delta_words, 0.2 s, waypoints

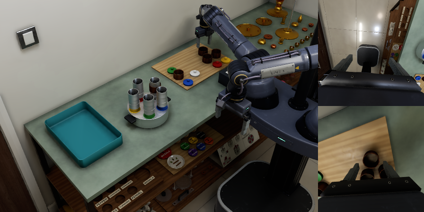R 259 1129 1867, 0 100 -1, 88 1 48, 72. L 248 881 907, 0 100 0, -66 0 75, 110. Base. Camera 2011, -1 66 75, 100 2 0

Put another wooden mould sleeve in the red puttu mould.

R right 0 tipaway 0 L near 1 B500500500
